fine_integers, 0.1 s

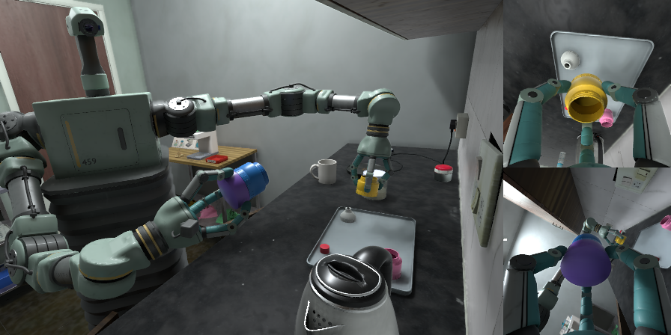R 436 285 267, -30 92 24, -22 18 -96, 63, tips 0 -41 146, 34 18 146, -34 18 146. L 269 733 136, 5 -18 -98, 22 96 -16, 52, tips 0 32 145, 30 -18 146, -30 -17 146. Base. Camera 916 202 469, -92 24 -31, 28 96 -8
43583,28528,26693,-13299,-1051,3966,6298,0,-4117,14592,3383,1794,14558,-3441,1838,14559,26858,73268,13568,3272,30411,-2600,5162,0,3240,14542,2963,-1784,14594,-2980,-1728,14640,0,0,0

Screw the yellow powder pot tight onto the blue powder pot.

43690,28553,26674,-13184,-1781,3045,4806,0,-419,13137,-217,-619,12551,631,-652,12095,29411,67015,18239,-845,29676,-6282,3676,0,-90,12885,-1178,596,11870,1218,706,11849,9,-4,-1
